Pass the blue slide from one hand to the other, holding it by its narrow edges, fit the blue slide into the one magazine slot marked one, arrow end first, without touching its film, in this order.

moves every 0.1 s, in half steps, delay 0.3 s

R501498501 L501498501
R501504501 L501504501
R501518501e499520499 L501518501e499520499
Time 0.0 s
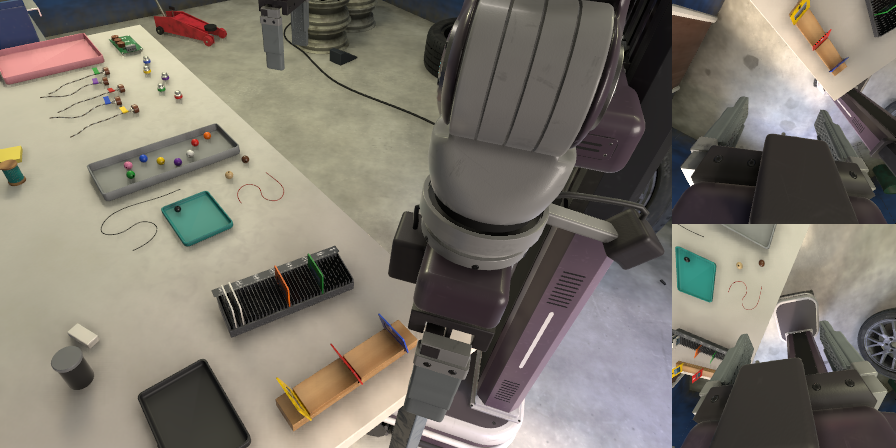C544 R483588446501600500533500594094e536488462 L524586304501600500533500595094e541478349

R501534501e500536500 L503534503e500536500
R503544503e500544500 L503542503e500544500
R501542501e500542500 L501540501e499542499
R501532501e503538500 L501532501e501538501
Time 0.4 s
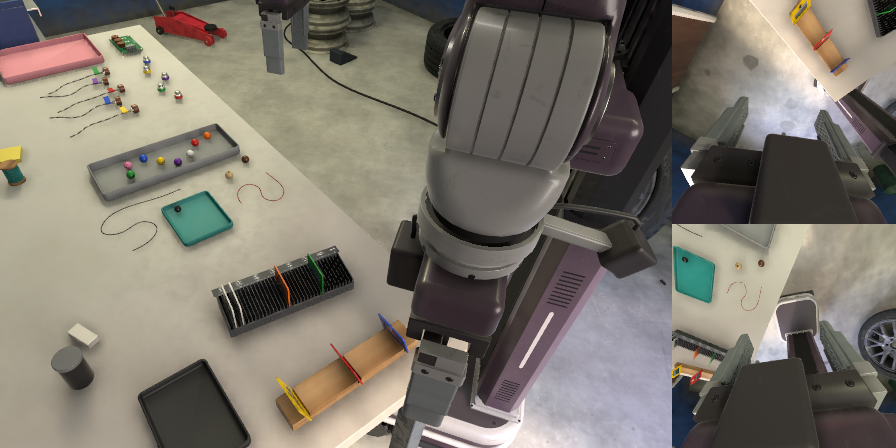C544 R483591446501600500533500594094e535489462 L524589304501600501533499595094e540480348

R501516501 L501516501e500522503
hold
hold
hold
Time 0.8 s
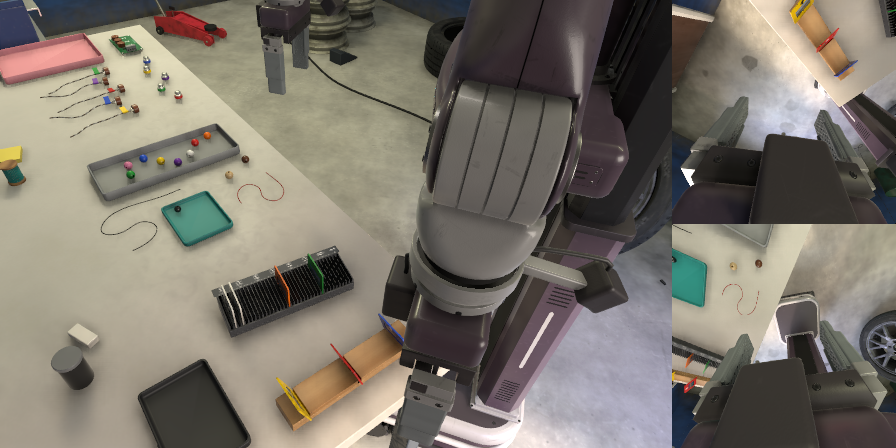C544 R483599446501600500533500594094e535498462 L524597304501600500533499595094e541489349

hold
hold
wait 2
Re500502500 L503498503500500500469e497494494
L503500506500498500500e499494496
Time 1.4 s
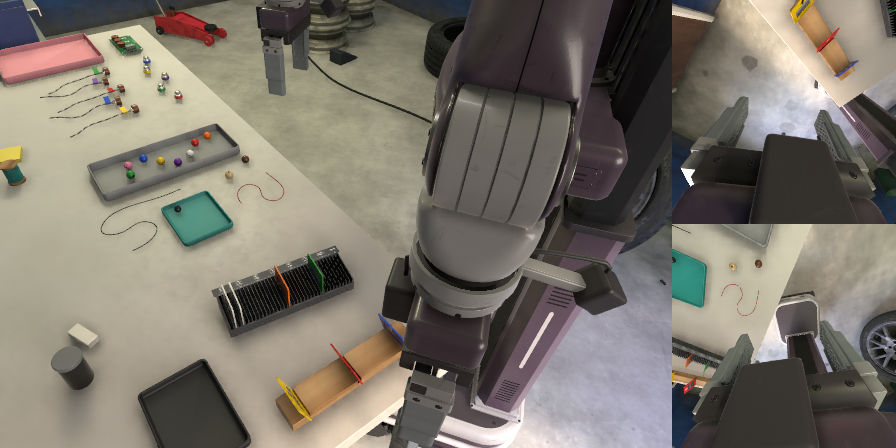C544 R483599446501600500533500594094e535499462 L524597304501600500533499595094e541490349

L502502509497494500500e500496503
L503506524494486500500e501494516
L505510541493476501500e501488526
R503498503 L508518566489464502500e502486533
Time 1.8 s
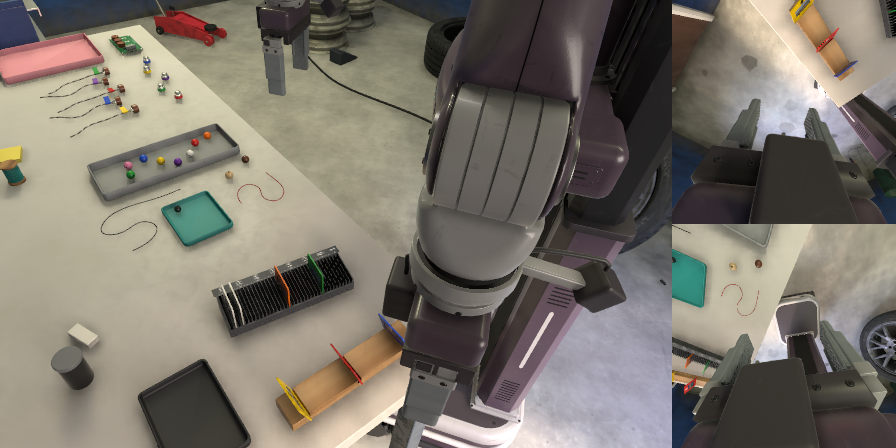C544 R483599446501600500533500594094e536499462 L524598304501600500531499595063e540489348

L510524580487456506500e502484541
L509528591488450511500e505488541
L509532597491446516500e504494537
Re500504500 L509540597493446522500e494498508
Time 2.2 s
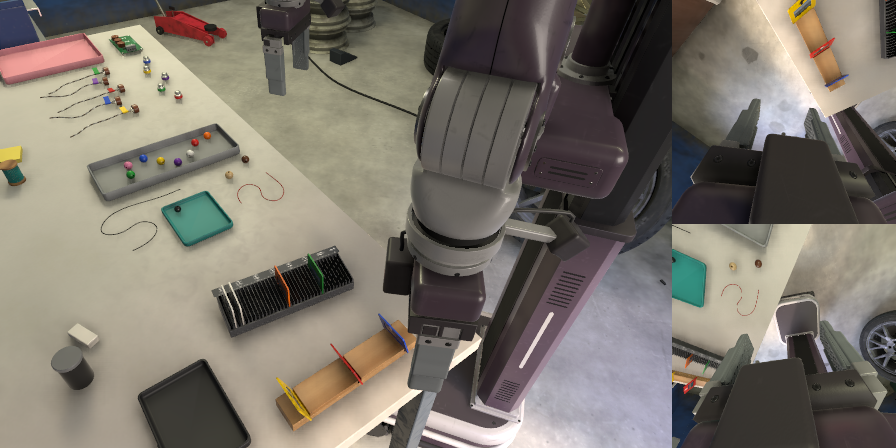C544 R484599446501600500533500594094e536499462 L525601315500600493511507599063e541487353

L506546588496448525500e488512487
Re497496500 L499554562500452527500e484536464
L489560539506458527500e482554447
L491550516507468523500
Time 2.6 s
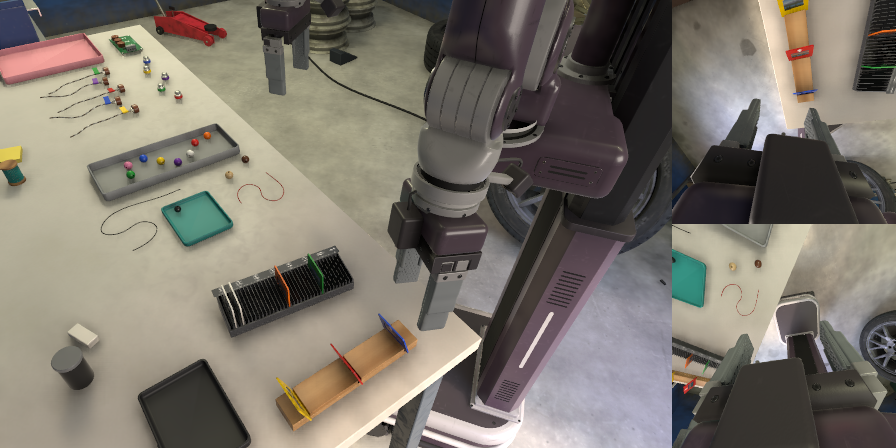C544 R483599447501600500533500594094e536500462 L527609334492598484471513595063e541485360

L494536503505478517500
L496520498504488510500
L499508499501496504500
hold
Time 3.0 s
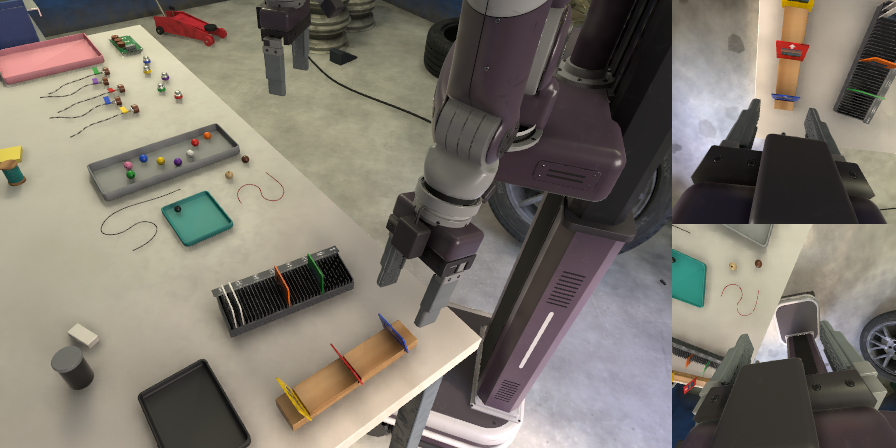C544 R483599446501600500533500594094e536500462 L525621341478596483443502582063e537496348

hold
hold
hold
hold
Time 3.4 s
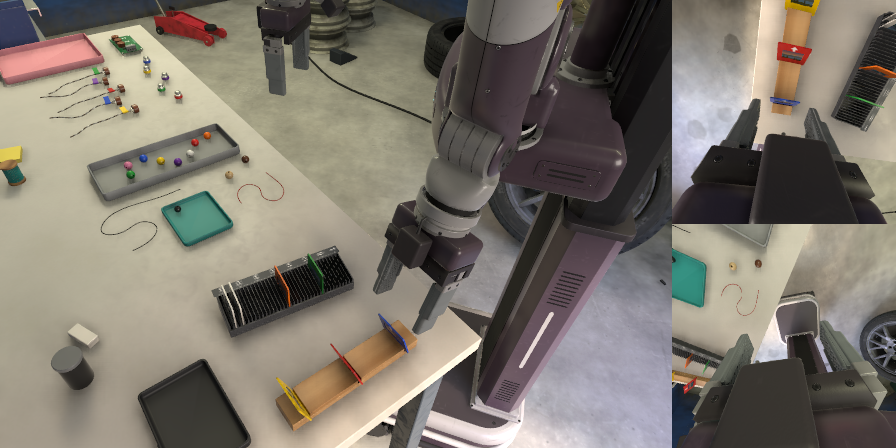C544 R484599446501600500533500594094e536500462 L525622341477596483441500581063e537498347

hold
L504498504
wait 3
L497512500
Re500498500 L492528497e488530489
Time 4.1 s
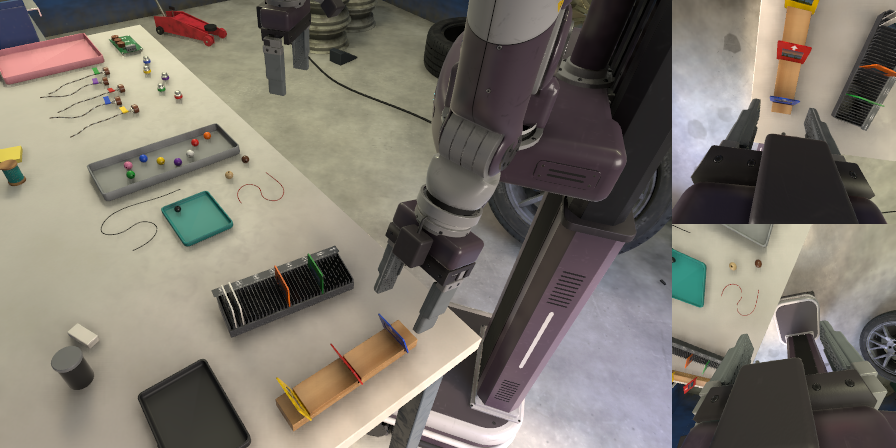C544 R484599446501600500533500594094e536500462 L525622341477596483441500581063e537498347

L489538494500500503500
L490538495
L493530498
L496518498
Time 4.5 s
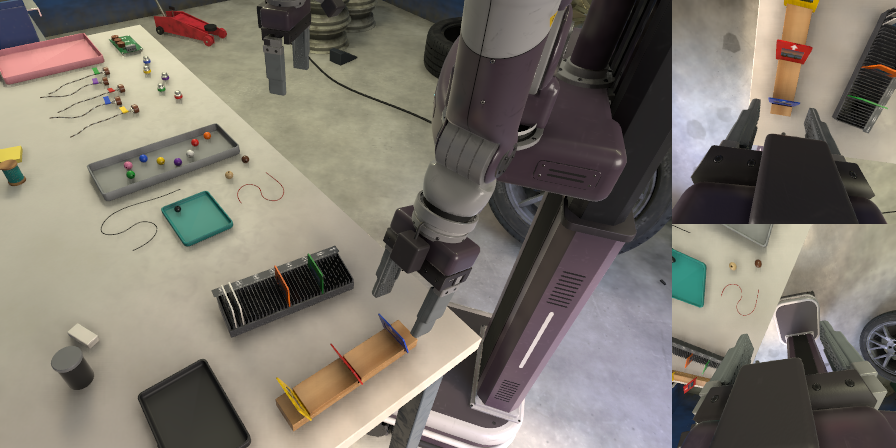C544 R484599446501600500533500594094e536500462 L524625341477596483441500581063e535501345

L499506499
L501500501
hold
hold
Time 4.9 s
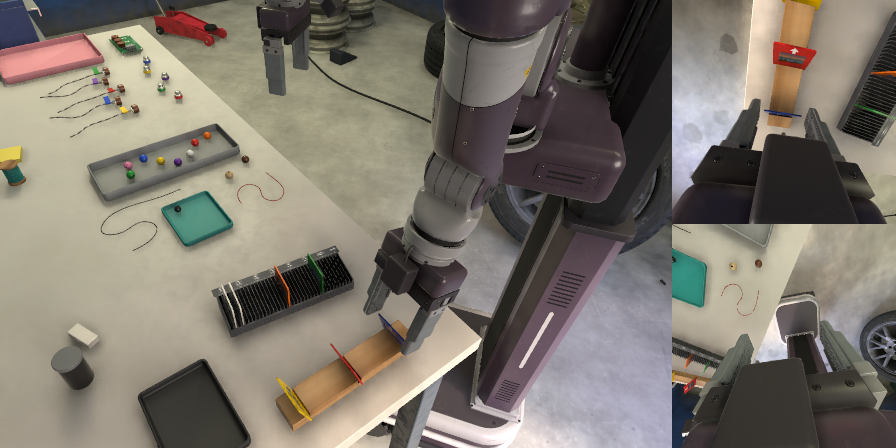C544 R483599446501600500533500594094e536500462 L522632339476596483441499581063e532509340

L501498501500498500482
hold
L500498500
hold
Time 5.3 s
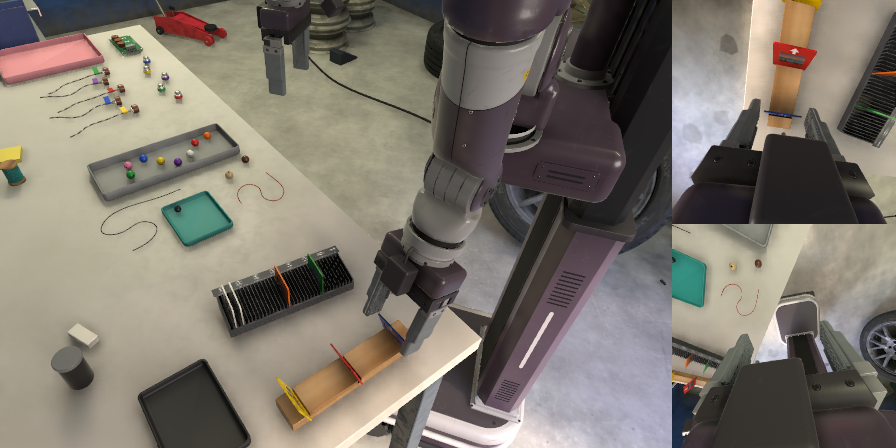C544 R484599446501600500533500594094e536500462 L522632339476596483441499580063e532509340

hold
hold
hold
hold
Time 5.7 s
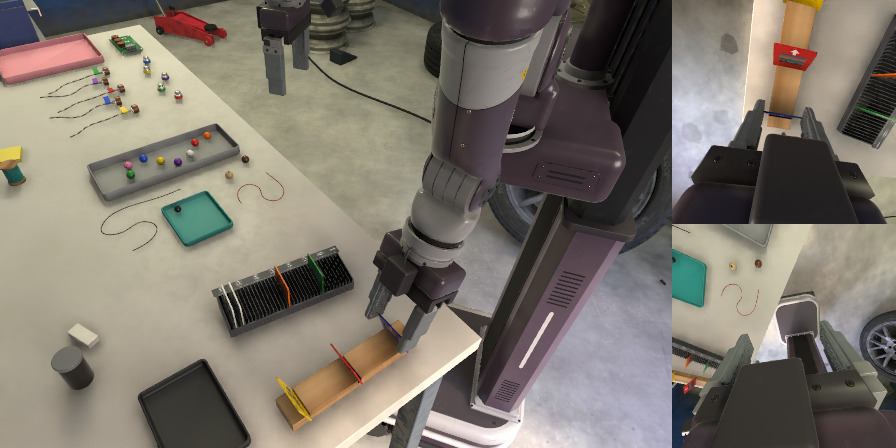C544 R484599446501600500533500594094e536500462 L522632339476596483440499580049e532509341

R503498500500500500472 L503494500499500501493
R501498499 L499488499499500501504
R503496495497502500500 L495472497
R503494489494502500500 L491454492500498506500
R505490479492502500500 L488444489502492523500
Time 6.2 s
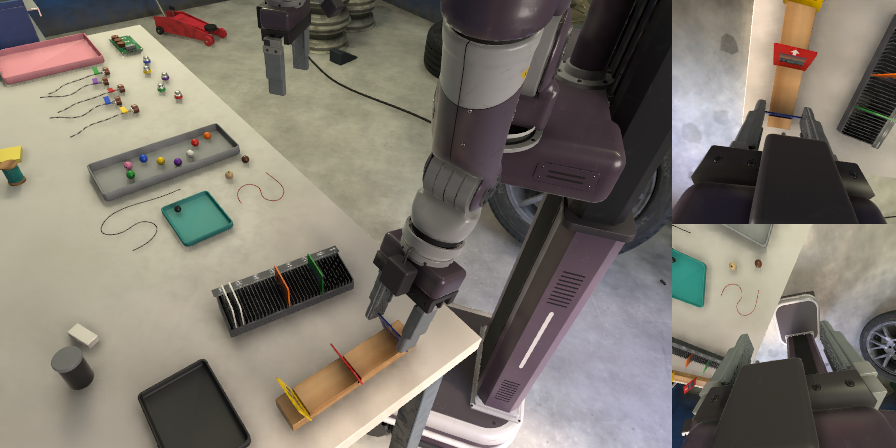C544 R484599446501600500533500594086e536500462 L522632339476595483440499580049e532508341

R506488471487504498500 L485442489503484540500e563470505
R508486461486504496500e501498499 L482448495510480553500e574488499
R510484454483506496500e503496495 L480454505519482558500e576504486
R510480445480506496500e506498495 L478460514529486557500e571516474
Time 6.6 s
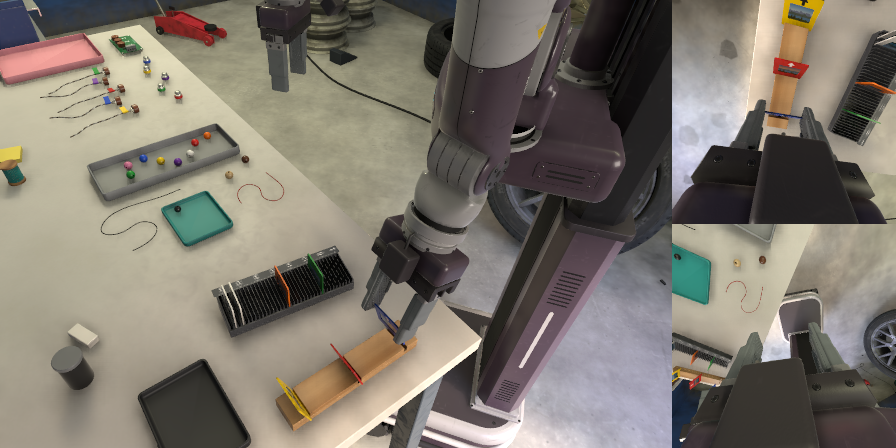C544 R484598443501600497534503594066e536499462 L520624338470594482438495579049e536500345

R511478440476508494500 L476464521536490556500e561528454
R512478436475508496500 L474470525542492551500e553538445
R512476433475508496500 L474474525547496547500
R511476431473508494500 L476478527553502541500
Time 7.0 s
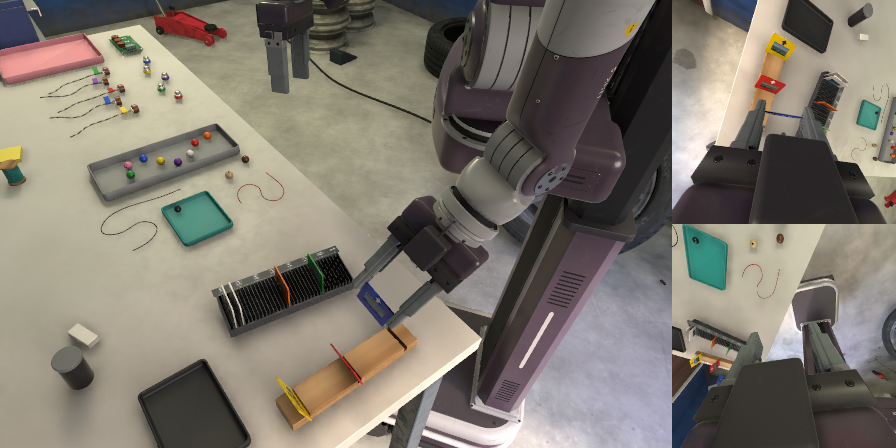C544 R485595433503599485538513591066e537499461 L515614338439578487436461567049e551500343

R510476433473510494500 L476478530556506536500
R511478434473508494500 L477480531558508529500
R511478434472508496500 L477484531560512525500
R511478431472508496500 L477484531561516518500
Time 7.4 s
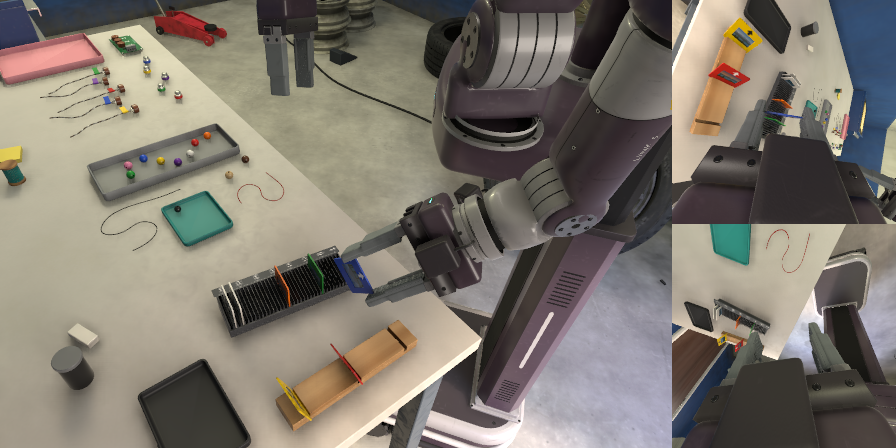C544 R487590419505594467545527585066e538498459 L510608343417555508454423544049e559508332

R511478431473508494500 L478486530562520512500
R510482433473508494500 L480486529560522508500
R510486433473510494500 L480486529559524503500
R509492435476508494500 L481488530558528499500
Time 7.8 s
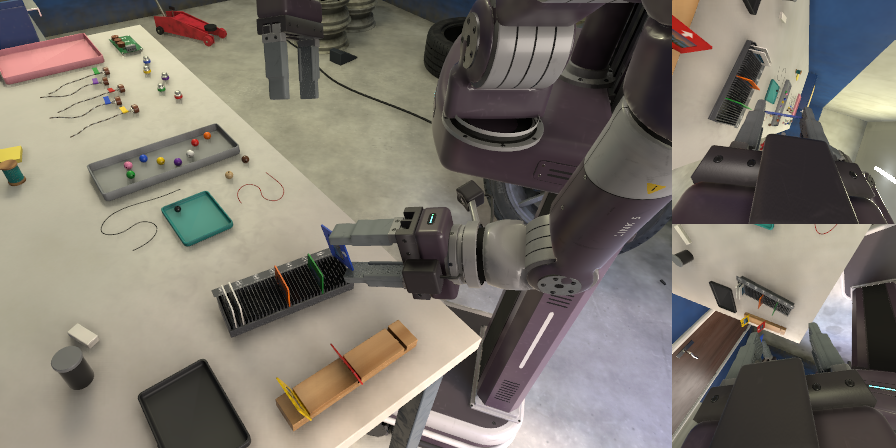C544 R490585404506586449551541576066e539498457 L505604349412532535470405509049e557518322

R509496441478508496500 L481488530557530495500
R508506452480506496500 L481488527554532489500
R506514462482506498500 L483488526552534486500
R504518472485504498500 L483488526545532484500
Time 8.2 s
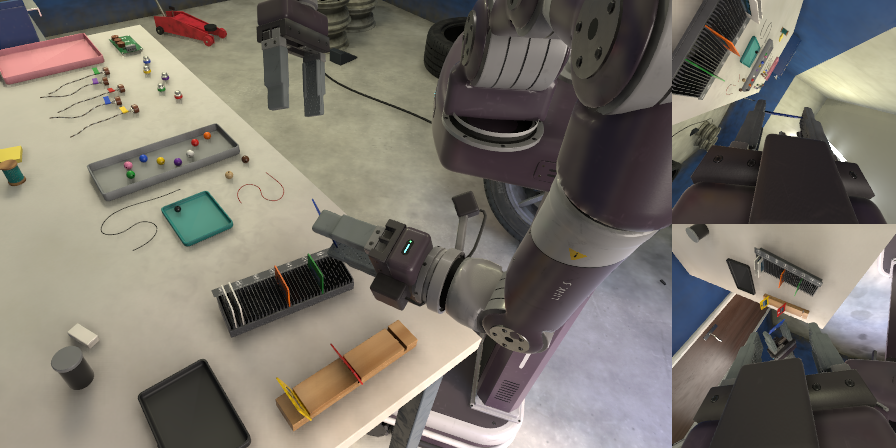C544 R491582389506576435557551564066e539500453 L501602355420509560469409473049e547528316

R502516482490504498500 L481488527538528485500
R503510489493502498500 L483486529529522487500
R503506492494502500500 L484486525519516491500
L491490516509508495500
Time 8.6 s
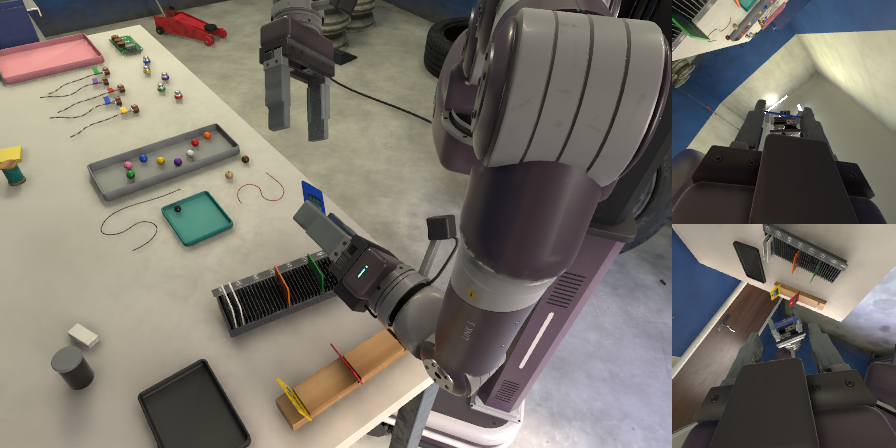C544 R492585379505567425560558555066e537504450 L497599360438491578450428452049e534536315

R503500500 L495496510
hold
hold
hold
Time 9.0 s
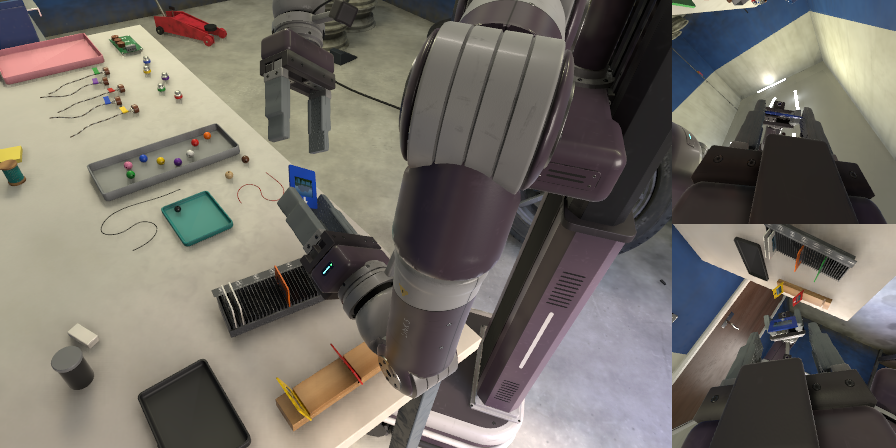C544 R492587377504564423562559552066e536506449 L493597365447483583438441449049e525539318

hold
hold
R503498503
hold
R503498503
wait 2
R502502487
R503508473500500503500
R505518466501502504500 L501498501
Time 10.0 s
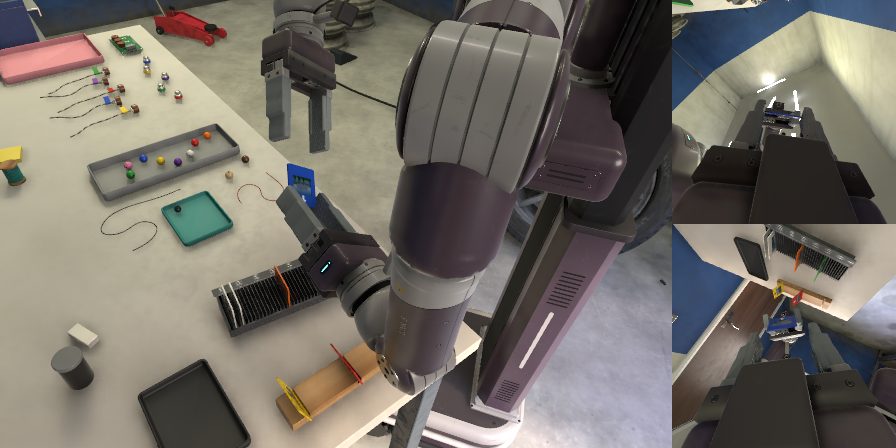C544 R493587377504564423562559552066e536506449 L493597365447483583438440449049e525539318

R505522466
R506518473500502503500
R505510485
R503502495
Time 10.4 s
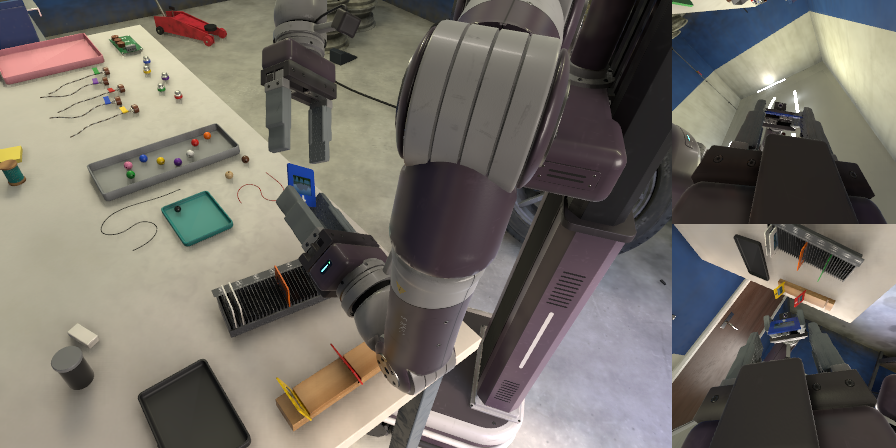C544 R493590371502564423561560552066e536509444 L493597365447483583438440449049e525539318

hold
hold
R499500501499500501479
R499502499
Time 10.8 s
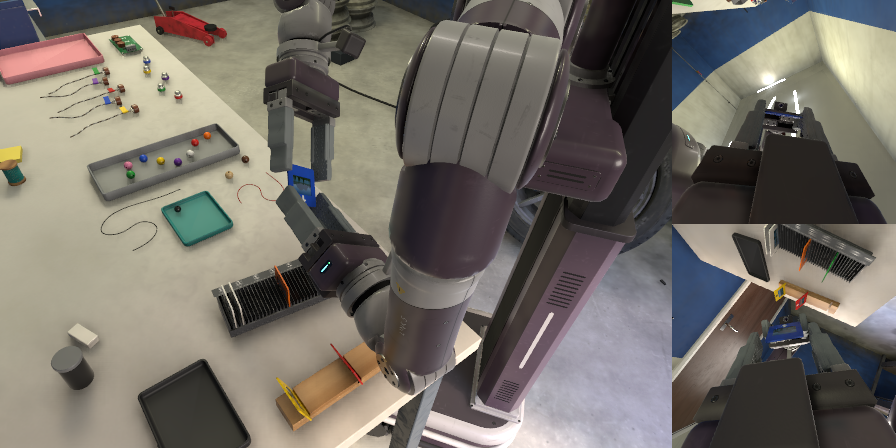C544 R494592368501564423561560552066e536510443 L493597365447483583438440449049e525539318

R499502499500500500500
R500500500
R500500500500500500493
R500500500500502500504
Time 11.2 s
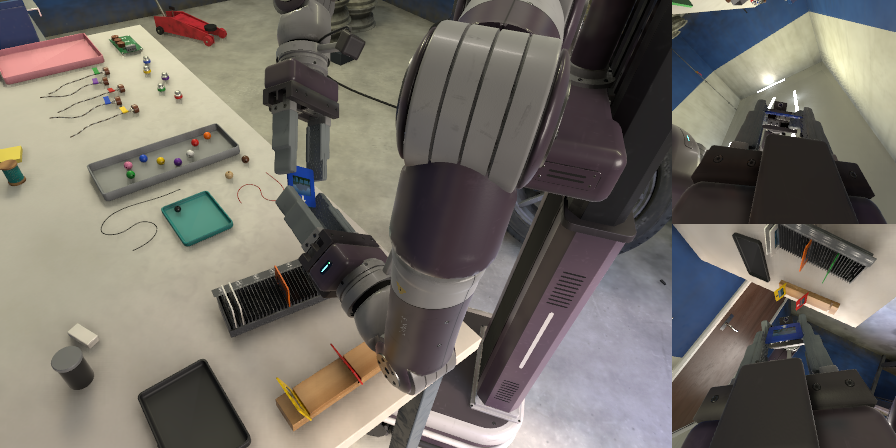C544 R493592368501564423560561552049e536510443 L493597365447483583439440448049e525539318

hold
hold
L504496504500502503522
hold
hold
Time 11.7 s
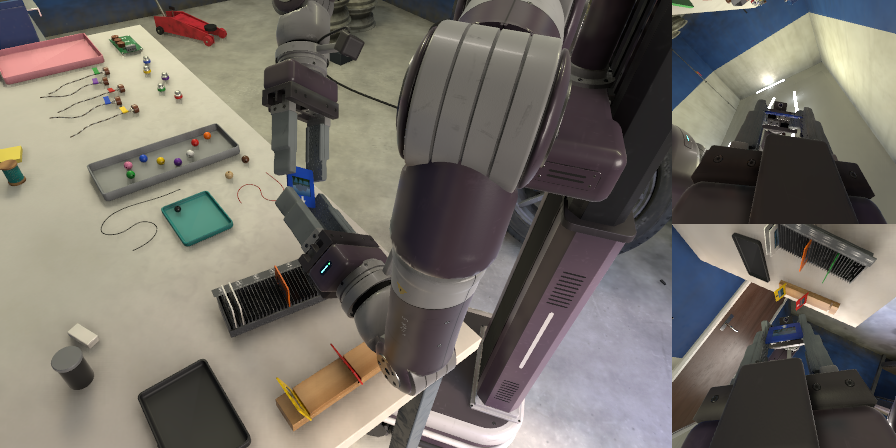C544 R493592368502564423561560552049e536511443 L493597364447484583438441448049e525539318

hold
L501498501500500500500
L501500499
R503498503 L503502495
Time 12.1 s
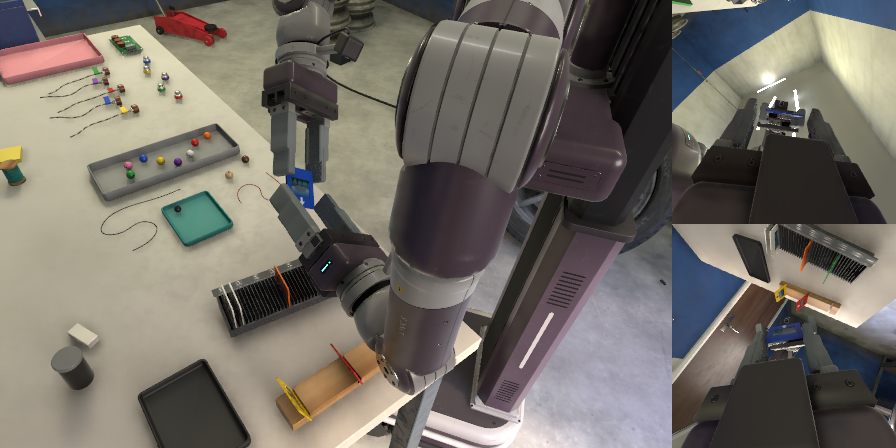C544 R493592367501564423561560551049e536511443 L493597365447483583438440449071e525539318

R503498503501498501500 L509506484
R504500502503496503500 L514512471500498500500
R508506503507490507500 L511514452500486500500
R512512505512484511500 L502512436500472500500
R518518505519476515500 L489504427500456500500
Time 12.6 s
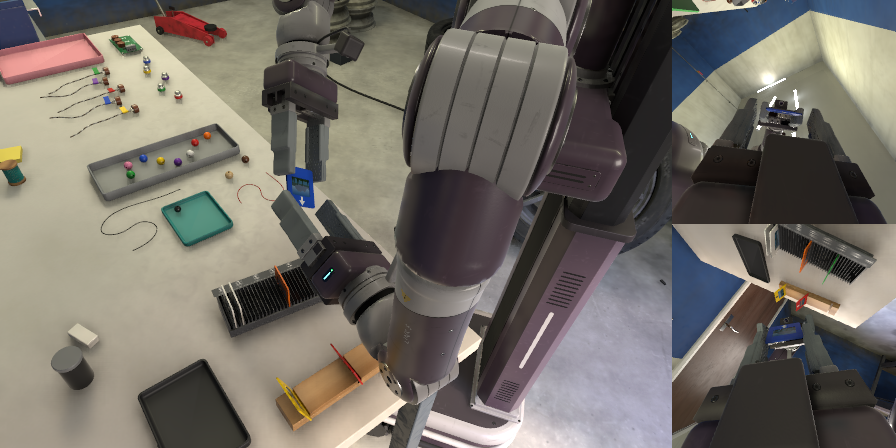C544 R493592368501565424560560552049e536511443 L494598362447483583439440449071e526540317

R522522504524468518500 L475496423500446500500
R527528506528462523500 L466488426500444500500
R527530506530460524500 L462486430500444500500
R527532506531460526500 L465486437500448500500
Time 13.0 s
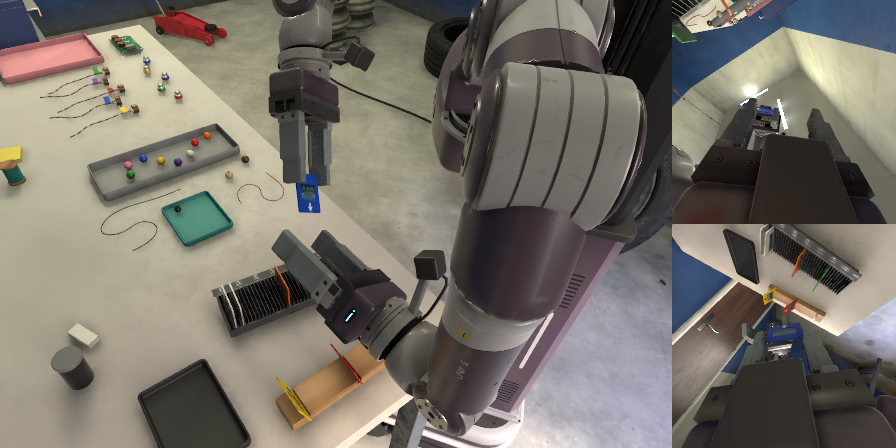C544 R496596368505573432546559566049e536511441 L493601348429483568452440435071e535542313

R527534506532458527500 L469488444500456500500
R525536504534458526500 L477490456500470500500
R524536503533458525500 L483492469500482500500
R520536501531458526500 L490494482
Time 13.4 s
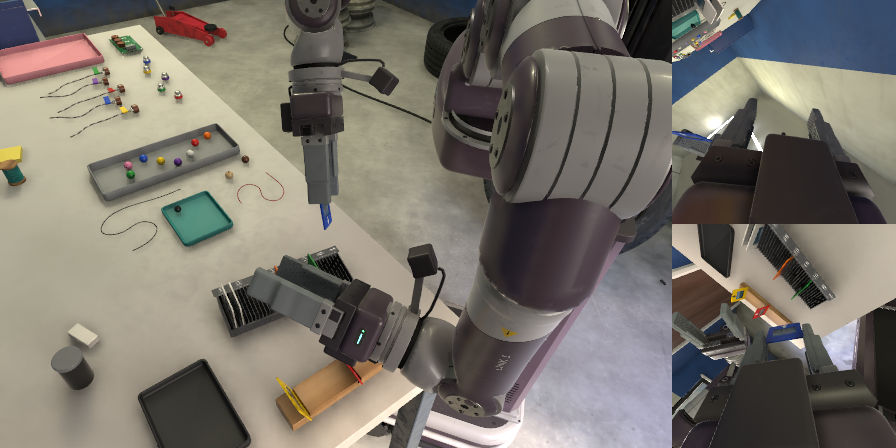C544 R501603369508588452513546588049e538512435 L485598333409483537480440422071e539540313

R516536499531460526500 L495496494
R514534501528464523500
R511528501524468521500
R508522500517476517500
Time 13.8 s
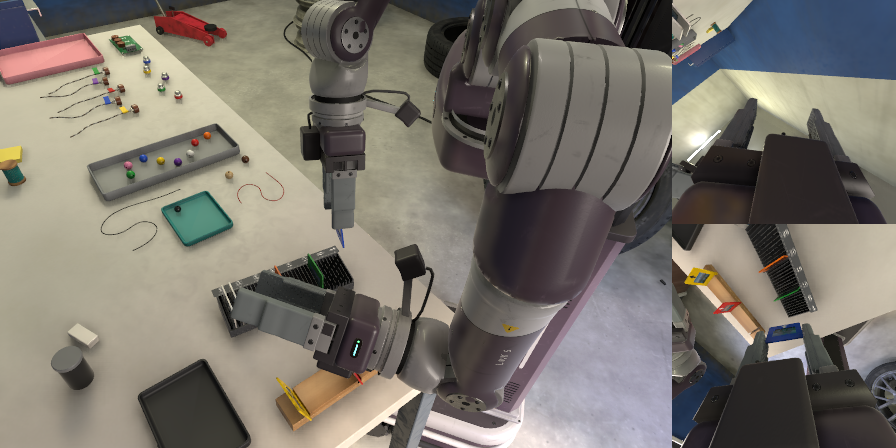C544 R506611369502597477477523595049e541515427 L481597327405483527488440421071e538539313

R506514500512484511500
R504508502507492505500
R503502503503496503500
R501500501
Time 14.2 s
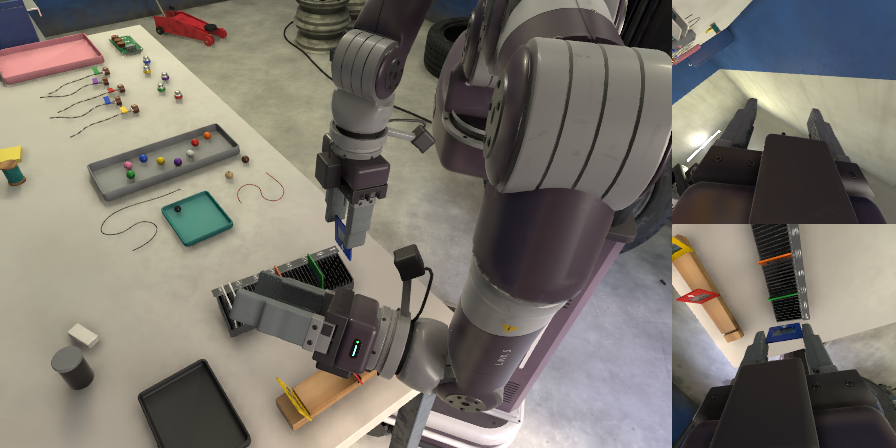C544 R508617369492599492456503590049e545520420 L481597327405483527488441420071e537539313

hold
hold
hold
hold
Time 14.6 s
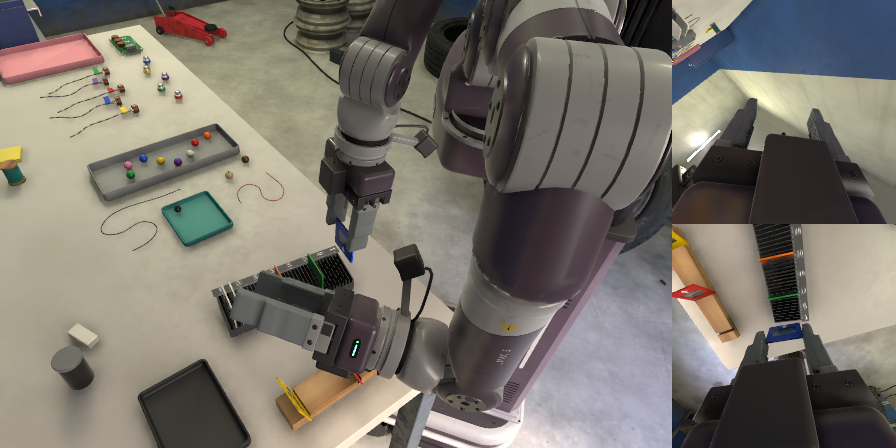C544 R508618369490599495454500589049e546521419 L481597327405483527488440420071e537539313

hold
L499498501
hold
L500498503
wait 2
R501508507
R502520511501502499500
R502528511
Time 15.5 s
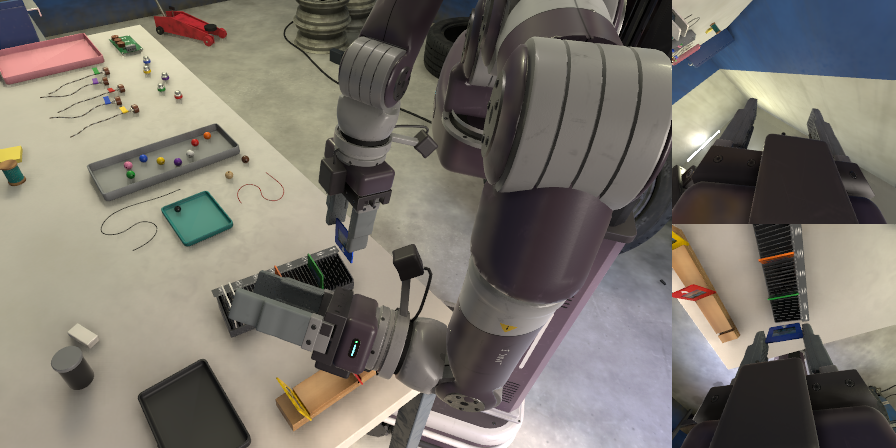C544 R508618369490599494454500589049e546521419 L481597327405483527488441420071e537539313

R501528507
R501522504500500500500
R501514501
hold
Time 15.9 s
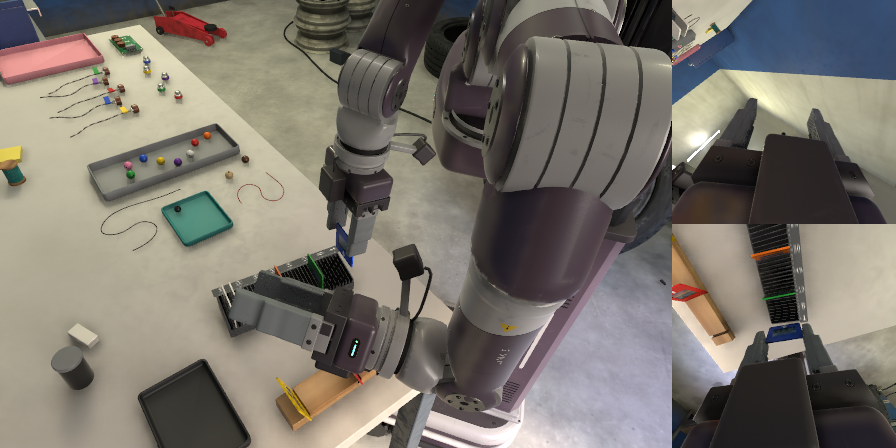C544 R508623370491599495454500589049e545523419 L481597327405483527488440420071e537539313

hold
R501498504
hold
hold
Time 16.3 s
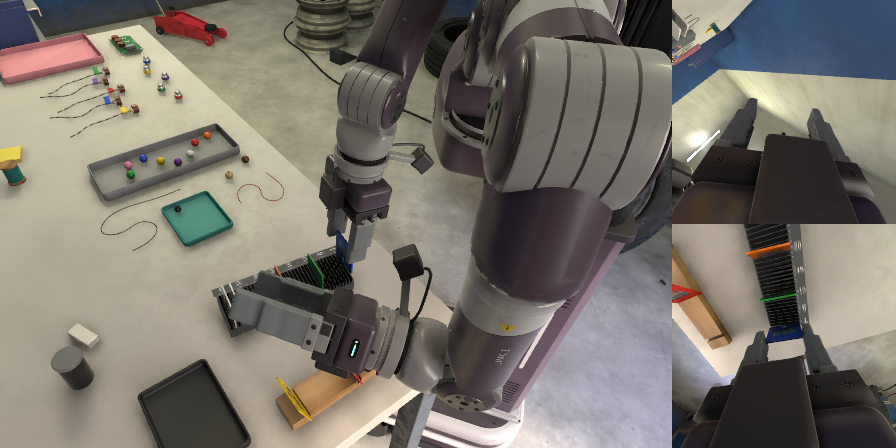C544 R508625370491599496454500589049e545525418 L481597327405483527488441420071e537539313

R500502500
R499504501
R500506503
R500508503
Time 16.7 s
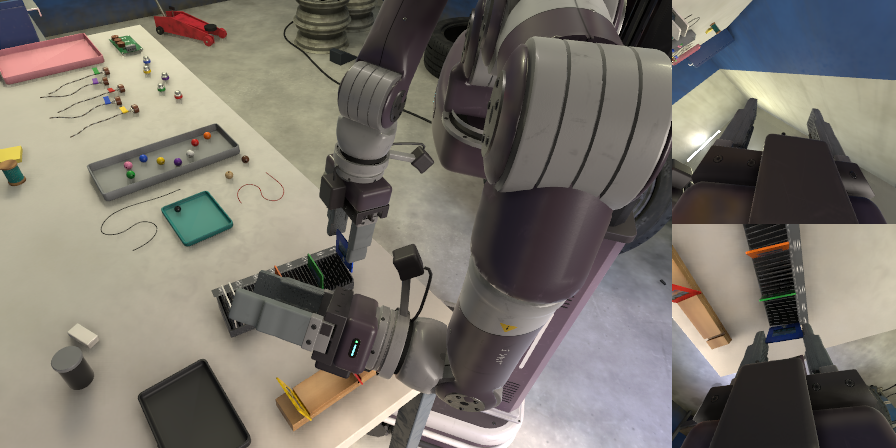C544 R508625370491599495454500589049e545525418 L481597327405483527488440420071e537539313

R501510501
R501510501
R503510503
R503510503
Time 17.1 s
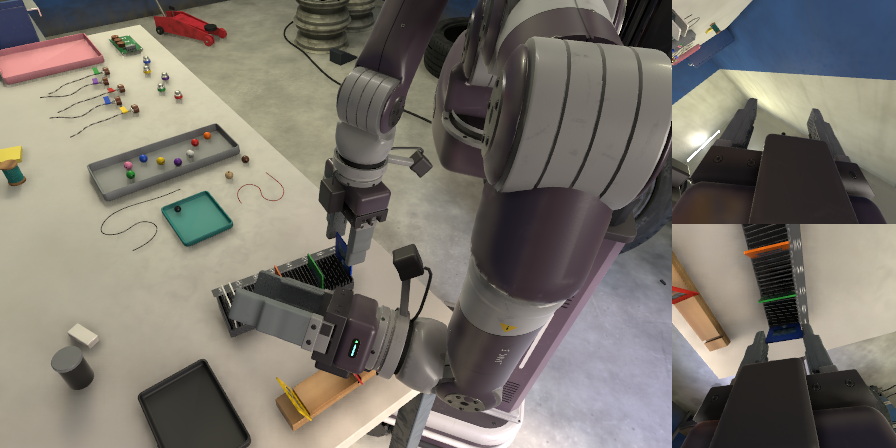C544 R508628370491599496454500589049e544527417 L481597327405483527488440420071e537539313

R500510503
R500510503
R501510501
R501508501
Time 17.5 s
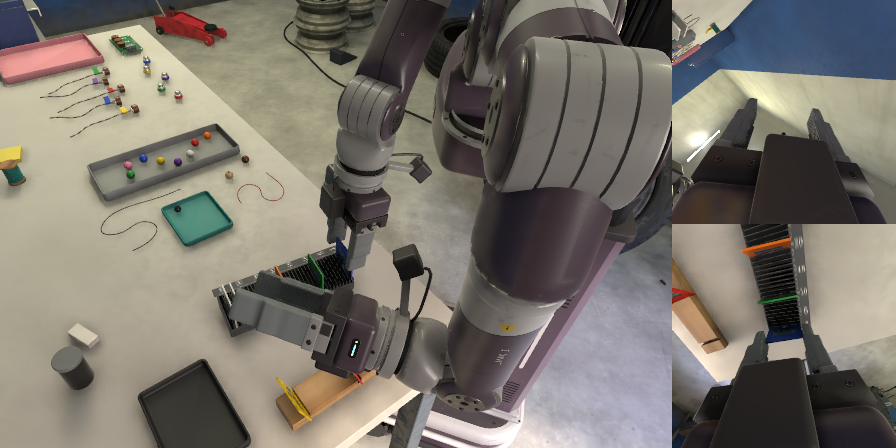C544 R508630370491599496454500589049e544528417 L481597327405483527488440420071e537539313

R501508501
R500506503
R500504503
hold
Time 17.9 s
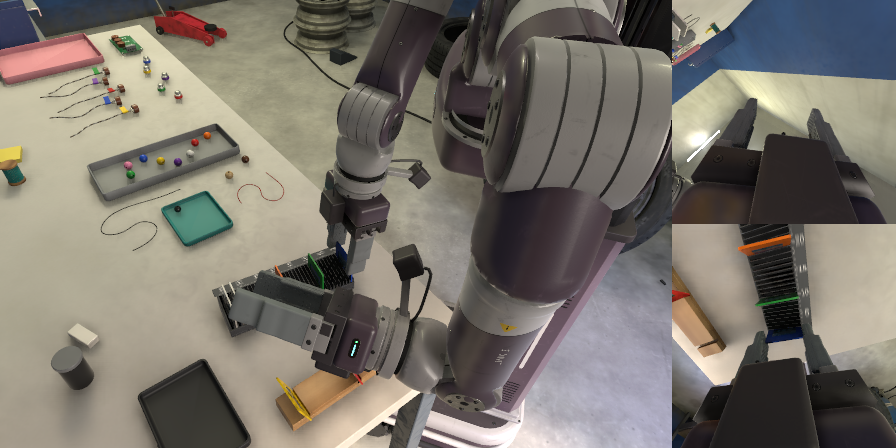C544 R508632370491599496454500589049e544530417 L481597327405483527488441420071e537539313

hold
R501500501500502500515
hold
R501500501500500500500
hold
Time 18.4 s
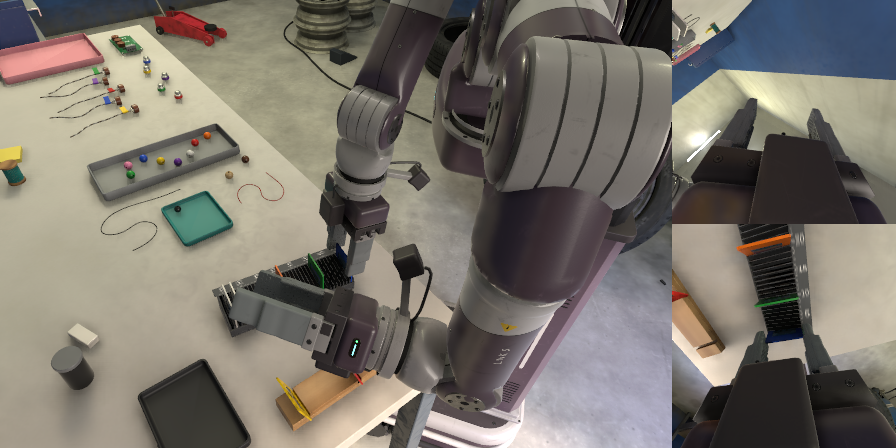C544 R508633371491599495455500589049e543530417 L481597327405483527488440420071e537539313

R500496503
R500492503
R500480503
R501462501
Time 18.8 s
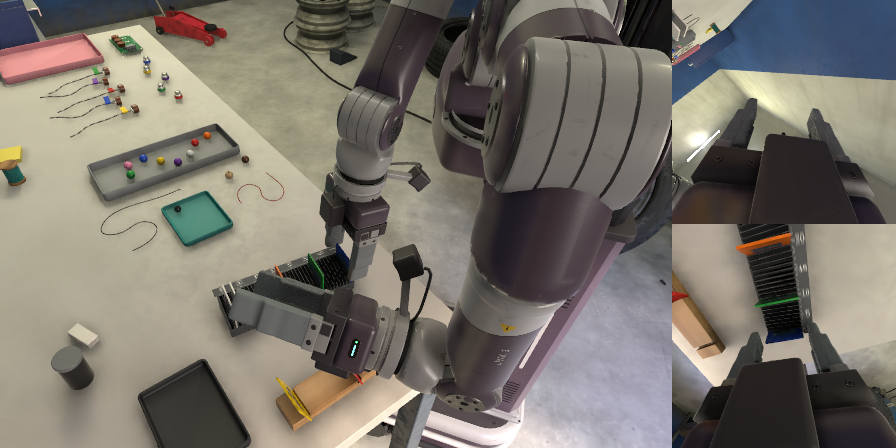C544 R508633370491599495455500589064e543530416 L481597327405483527488441420071e537539313

R498440504
R494420508
R481414517
R466422528
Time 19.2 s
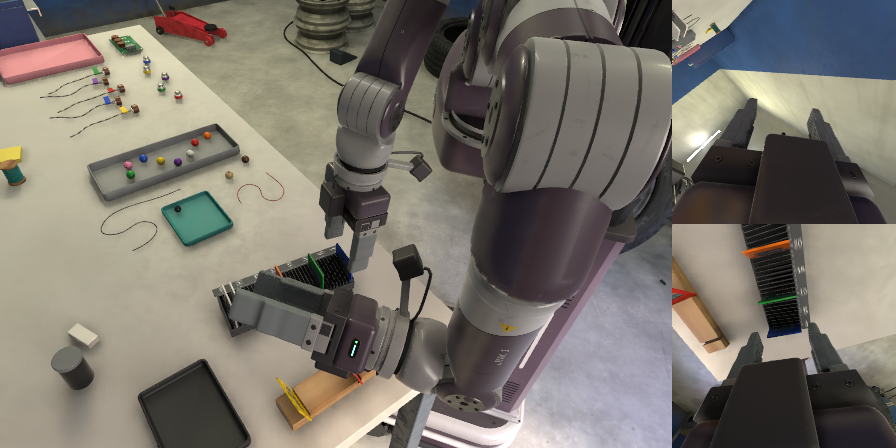C544 R508627371491599495455500589064e544527417 L481597327405483527488441420071e537539313

R460438530
R466458528
R478474520
R488486511
